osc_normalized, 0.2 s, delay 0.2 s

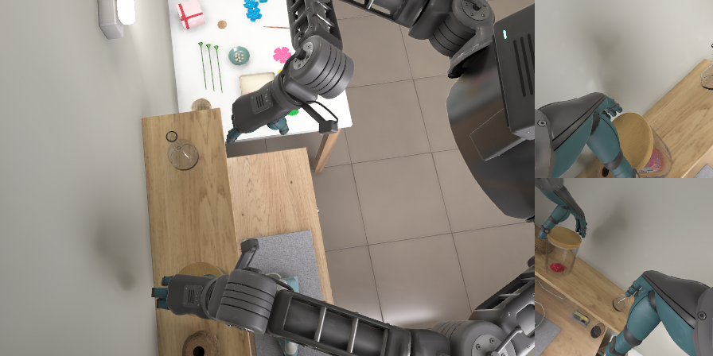R 521 -167 766, 0 -1 -100, 98 -18 0, 61, tips 15 -5 124, 15 98 126, 6 44 74, -10 41 66. L 720 57 711, -3 0 -100, -92 39 2, 96, tips 15 22 119, 21 -111 122, 3 -112 122, -13 -109 120. Base. Camera 601 108 1536, -9 -24 -97, -93 36 0

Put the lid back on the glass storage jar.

[0.000, 0.000, 0.000, 0.000, 0.000, 0.000, -0.26, 0.000, 0.000, 0.000, 0.000, 0.000, 0.000, 0.000, 0.000, 0.000, 0.000, 0.000, 0.000, -0.174, 0.044, 0.136, 0.000, 0.000, 0.000, -1.00, 0.000, 0.000, 0.000, 0.000, 0.000, 0.000, 0.000, 0.000, 0.000, 0.000, 0.000, 0.000, 0.000, 0.000, 0.000]
